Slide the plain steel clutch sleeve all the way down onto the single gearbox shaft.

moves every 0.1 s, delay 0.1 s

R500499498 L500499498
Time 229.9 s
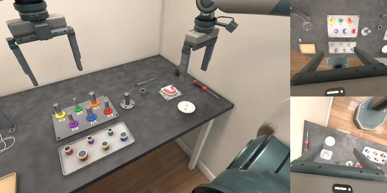C540 R549590388500600500422500437128e617519337 L430573362500600500578500563128e401519282

R500501498 L500501498
R500506498e498508502 L500507498e503509502
R500514498e498516502 L500515498e503518502
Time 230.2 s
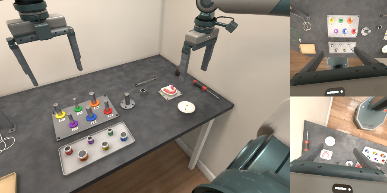C540 R549590388500600500422500437128e617519337 L430573362500600500578500563128e401519282

R500523498e498524502 L500524498e502526502
R500531499e499529502 L500531499e501531503
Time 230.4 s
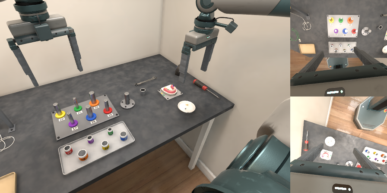C540 R549590388500600500422500437128e617519337 L430574362500600500578500563128e401519282

R500531499e499529502 L500531499e501531502
R500529498e499529502 L500529498e502530502
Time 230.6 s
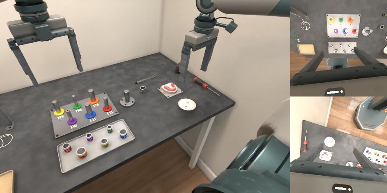C540 R549591388500600500422500437128e617520337 L430574362500600500578500563128e401520282

R500528498e499529502 L500528498e502530502
R500525498e499527501 L500525498e503529502
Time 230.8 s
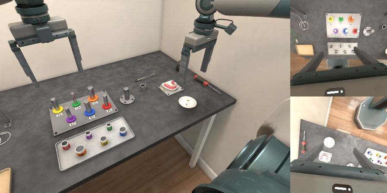C540 R549592388500600500422500437128e618520337 L430575362500600500578500563128e401520282

R500526498e498527501 L499526498e502530502
R500526499e498527501 L499526498e503530502
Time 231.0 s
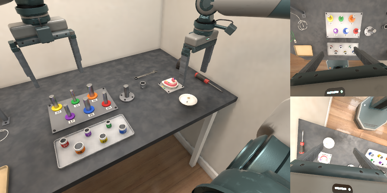C540 R549592388500600500422500437128e618520337 L430575362500600500578500563128e401520282

R500528498e498529501 L500528498e503531502
R500527499e499530501 L500528498e503531502
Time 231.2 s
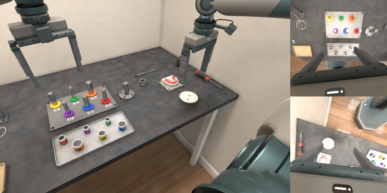C540 R549592388500600500422500437128e617520337 L430575362500600500578500563128e401520282

R500524498e498528501 L500524498e504529502
R500517498e498522500 L500517499e505523502
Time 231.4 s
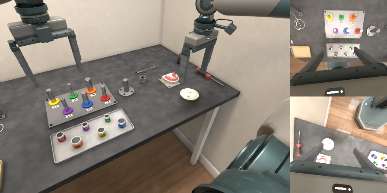C540 R549591388500600500422500437128e617520337 L430575362500600500578500563128e401520282

hold
L500503498
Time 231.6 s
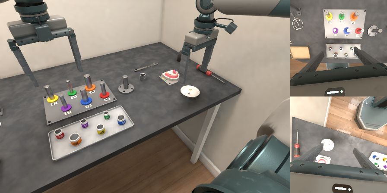C540 R549590388500600500422500437128e617519337 L430574362500600500578500563128e401520282

hold
hold
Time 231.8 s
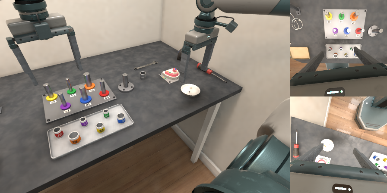C540 R549590388500600500422500437128e617519337 L430573362500600500578500563128e402519282

hold
R496500503500496500497
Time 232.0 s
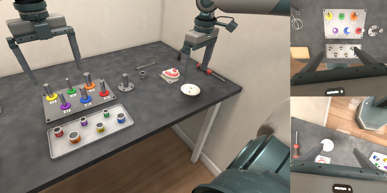C540 R549590388500600500422500437128e617519337 L430573362500600500578500563128e401519282

R491501509500491500487
R481502519500482500500e474484517
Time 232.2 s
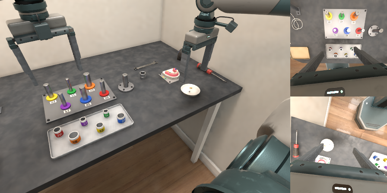C540 R549590388500600500423500437125e617519337 L430573362500600500578500563128e401519282

R471504528501474500488e462479524
R461506536501466500500
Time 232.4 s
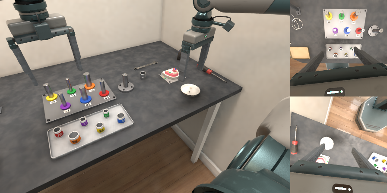C540 R546590390500600499428500431115e614517339 L430573362500600500578500563128e401519282

R455508541501461501488
R452509544501458501500
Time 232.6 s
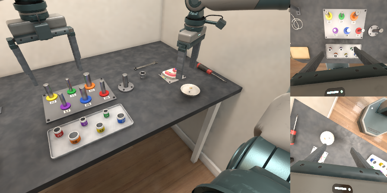C540 R541591396501600499440500420103e607513343 L430573362500600500578500563128e401519282

R451509545501457501488
R450509546501456501500
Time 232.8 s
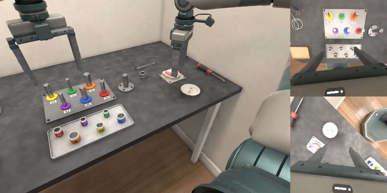C540 R534593403501600499460499408091e598511349 L430574362500600500578500563128e402519282

R450508546501456501488
R450508546501456501500
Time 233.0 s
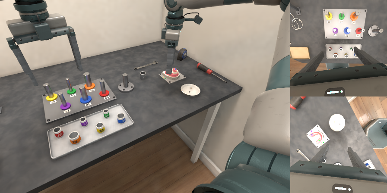C540 R526594410501600499483499402079e588510354 L430574362500600500578500563128e401519282

R450509545501457501493
R450512545501459501500
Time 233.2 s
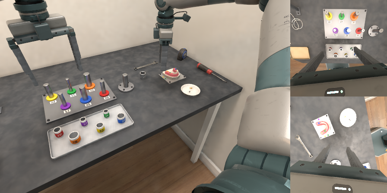C540 R519595418501600499507499400067e578511360 L430574361500600500578500563128e402519282

R452515544501462501500
R458522539501468501500
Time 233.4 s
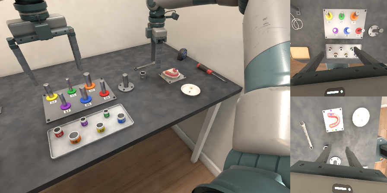C540 R511597425501600499529499404060e568513364 L430574361500600500578500563128e402519282

R466527532501474501500
R478527520501482501500
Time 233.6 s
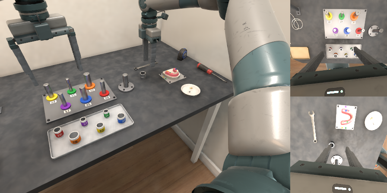C540 R504600432501600499547498412060e557518368 L431574361500600500578500563128e402519282

R488522511502488501500
R495514504502493501500
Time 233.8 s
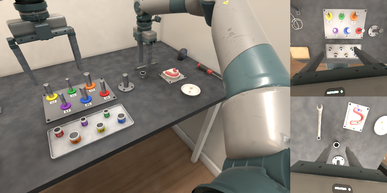C540 R500605436501600498557498418060e551522370 L431574361500600500578500563128e402519282

R498508501
hold
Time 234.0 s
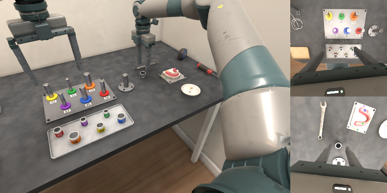C540 R498608438500600499561499421060e550524371 L431574361500600500578500563128e402519282

hold
hold
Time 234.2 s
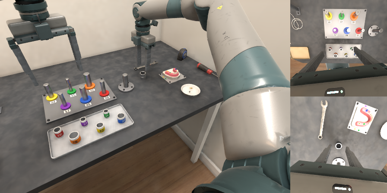C540 R498609438500600500562500422060e549525371 L431573361500600500578500563128e402519282

hold
hold
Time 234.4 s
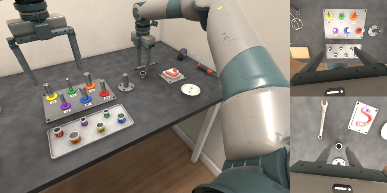C540 R498610438500600500562500422060e550525371 L431574361500600500578500563128e402519282

hold
hold
R500497497
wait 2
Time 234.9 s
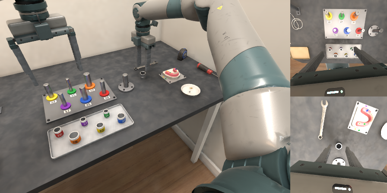C540 R498610438500600500562500422060e550525371 L431574361500600500578500563128e402519282

hold
hold
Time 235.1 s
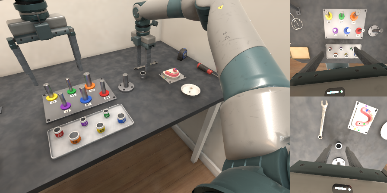C540 R498609438500600500562500422060e550525371 L431573361500600500578500563128e402519282

R500504498
R500512497
R499522497
